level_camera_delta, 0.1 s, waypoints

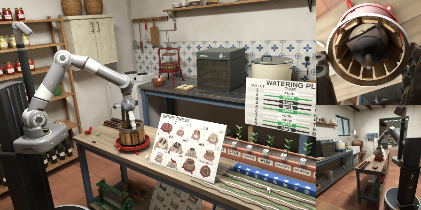R -228 636 1653, 1 100 0, -33 0 95, 152, tips 0 -97 173, 30 91 177, 0 96 175, -30 91 177. Base. Camera 799, -2 30 95, 100 8 0

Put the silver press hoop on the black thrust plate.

R500518500500500500500t500530510i500486505m500485506r500485505 B500500500
